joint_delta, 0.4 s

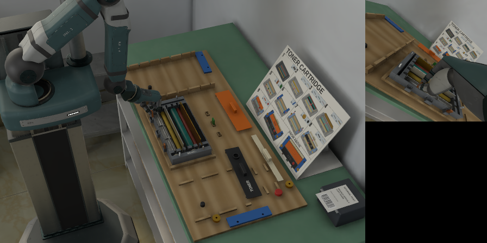R joints -93 48 140 -49 8, 16 396 103, -8 8 -99, 5 100 8, 0, tips 15 38 124, 16 53 126, 7 45 63. Torso joints 811. Base. Camera 1317 60 1386, -67 23 -71, 33 94 0

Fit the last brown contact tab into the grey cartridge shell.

R498500500500501501t501512496i502487494m500500500 B488500500
